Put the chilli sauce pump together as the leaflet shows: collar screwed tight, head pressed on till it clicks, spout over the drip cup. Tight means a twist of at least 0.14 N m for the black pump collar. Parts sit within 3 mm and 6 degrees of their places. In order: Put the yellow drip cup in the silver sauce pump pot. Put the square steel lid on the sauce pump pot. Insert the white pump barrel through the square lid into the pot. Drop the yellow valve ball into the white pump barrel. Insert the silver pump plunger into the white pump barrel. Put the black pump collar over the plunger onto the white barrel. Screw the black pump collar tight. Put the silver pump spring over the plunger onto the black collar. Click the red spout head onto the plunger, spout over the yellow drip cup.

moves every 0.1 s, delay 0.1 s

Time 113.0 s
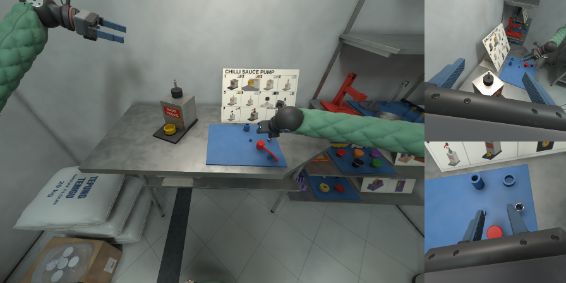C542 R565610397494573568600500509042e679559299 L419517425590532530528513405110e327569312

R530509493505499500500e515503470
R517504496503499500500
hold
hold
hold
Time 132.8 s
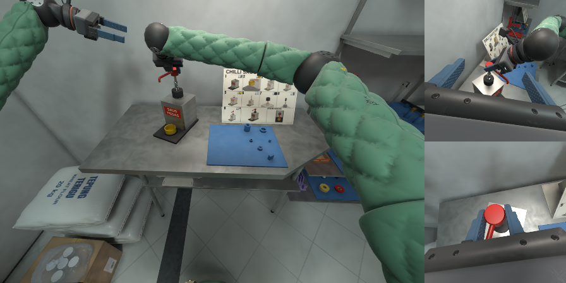C542 R455557443500570572600500500035e576532367 L420517425590532530528513405110e329568311

hold
R501505499
R501513499
R501514499
R501510498
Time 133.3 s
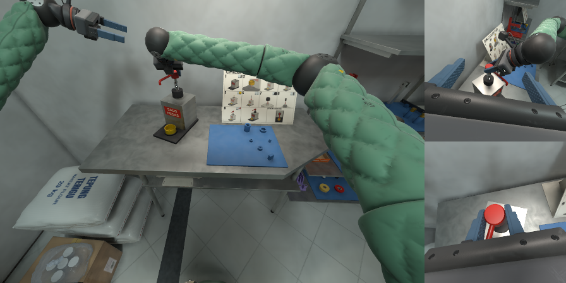C542 R455561444500570571600500500035e576535367 L420517425590532530528513405110e329568311

R501508498
R501507498
hold
hold
hold
R501499499499500500521
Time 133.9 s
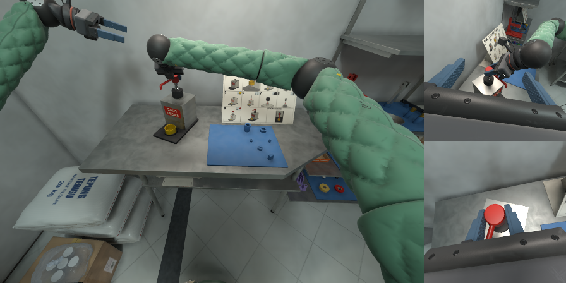C542 R455564444500570572600500500035e576537368 L420517425590532530528513405110e329568311

hold
hold
hold
R501493496501500500504
R501485490
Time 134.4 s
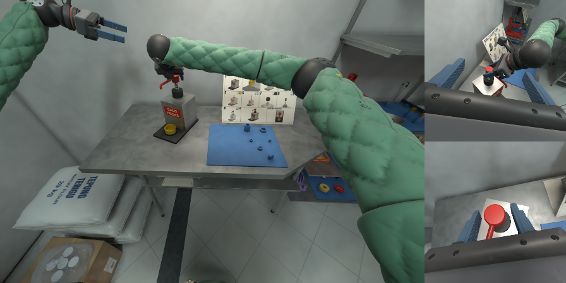C542 R455564443500570571600500500060e576536367 L420517425590532530528513405110e329568311

R501475484500500500506
R501466479
R501461477500500500506
R501461477
R501467480499500500503
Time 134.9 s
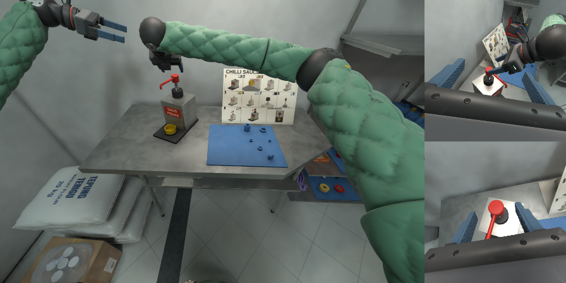C542 R455549434500570572600499500072e578527366 L420517425590532530528513405110e329568311

R501473484
R501483489500500500500
hold
hold
hold
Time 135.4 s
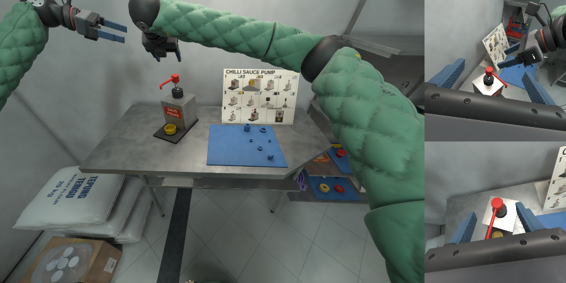C542 R455540429500570571600499501075e578523366 L420517425590532530528513405110e329568311

hold
hold
hold
hold
hold
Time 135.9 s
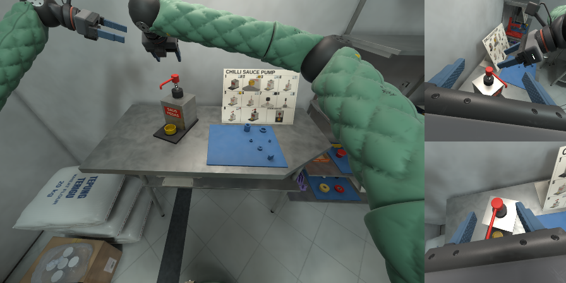C542 R455540429500570571600499500075e578523366 L420517425590532530528513405110e329568311

hold
hold
hold
hold
hold
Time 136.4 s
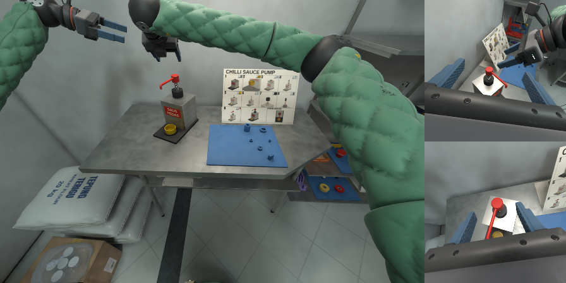C542 R455540429500570571600499500075e578523366 L420517425590532530528513405110e329568311

done
